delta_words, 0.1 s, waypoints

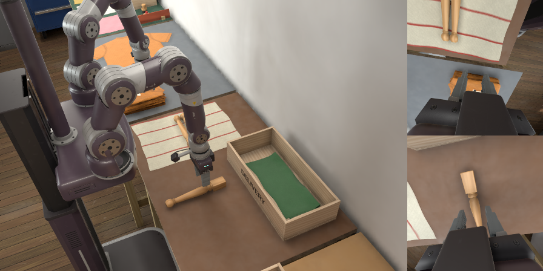R -68 1035 938, 0 100 1, 41 1 -91, 46. L -303 941 1397, 0 100 0, -93 0 -38, 35. Base. Camera 1923, -4 66 75, 100 6 0

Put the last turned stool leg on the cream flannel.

R right 1 down 1 near 4 ccw 1 L right 0 tipaway 0 B500501500
